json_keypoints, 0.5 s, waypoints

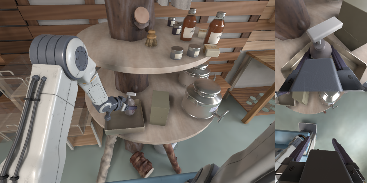R 461 -398 522, 0 0 -100, 0 -100 0, 80. L 769 -21 71, 53 -51 -67, -70 -72 0, 58. Camera 244 -8 637, 75 -8 -66, -10 -99 0
{"right": {"points": [461.4, -398.0, 641.6, 461.4, -348.0, 521.5, 461.4, -448.0, 521.6]}, "left": {"points": [705.2, 40.6, 151.7, 741.8, -49.3, 70.9, 796.4, 7.1, 71.1]}}

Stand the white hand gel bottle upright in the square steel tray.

{"right": {"points": [461.2, -397.9, 641.8, 461.1, -347.9, 521.8, 461.1, -447.9, 521.8]}, "left": {"points": [705.1, 41.3, 135.9, 743.3, -47.0, 55.2, 794.8, 6.3, 55.3]}}
